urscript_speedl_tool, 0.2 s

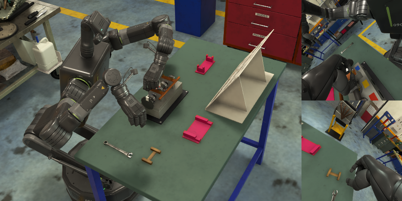R -127 1068 1064, 0 100 0, 73 0 -68, 10, tips 15 29 125, 15 65 126, 6 44 74, -10 40 66, -21 39 59. L -78 1145 1363, 0 100 0, 61 0 79, 0, tips 19 -37 106, 18 -59 108, 7 -45 63, -10 -42 56, -22 -42 51. Camera 2119, -5 67 74, 100 7 0

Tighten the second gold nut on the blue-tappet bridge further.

speedl(in_tool([0.000, -0.002, -0.001, 0.00, 0.00, 0.00]), a=5) # right
rq_move(228) # right
set_thumb([0.000, 0.000, 0.000]) # right
set_index([0.000, 0.000, 0.000]) # right
set_middle([0.000, 0.000, 0.000]) # right
set_ring([0.000, 0.000, 0.000]) # right
set_little([0.000, 0.000, 0.000]) # right
speedl(in_tool([-0.001, -0.003, -0.001, 0.00, 0.00, 0.65]), a=5) # left
rq_move(255) # left
set_thumb([0.000, 0.000, 0.000]) # left
set_index([0.000, 0.000, 0.000]) # left
set_middle([0.000, 0.000, 0.000]) # left
set_ring([0.000, 0.000, 0.000]) # left
set_little([0.000, 0.000, 0.000]) # left
